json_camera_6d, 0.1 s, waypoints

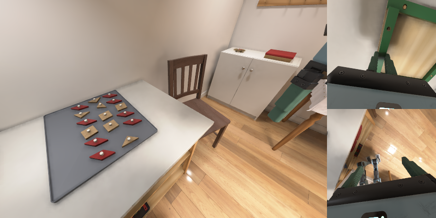R 279 11 210, 0 75 66, 100 1 -1, 110. L -616 285 242, 0 75 66, -73 -45 51, 19. Base. Head 0 41. Camera 421, 0 -75 -66
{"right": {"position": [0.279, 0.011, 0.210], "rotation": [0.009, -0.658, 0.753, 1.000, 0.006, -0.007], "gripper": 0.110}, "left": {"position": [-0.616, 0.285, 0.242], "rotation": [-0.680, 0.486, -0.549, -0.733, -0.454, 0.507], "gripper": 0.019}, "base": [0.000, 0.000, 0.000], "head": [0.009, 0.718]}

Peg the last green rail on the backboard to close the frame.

{"right": {"position": [0.278, 0.011, 0.209], "rotation": [0.009, -0.659, 0.753, 1.000, 0.006, -0.007], "gripper": 0.110}, "left": {"position": [-0.614, 0.288, 0.241], "rotation": [-0.676, 0.489, -0.551, -0.737, -0.451, 0.504], "gripper": 0.000}, "base": [0.000, 0.000, 0.000], "head": [0.009, 0.718]}
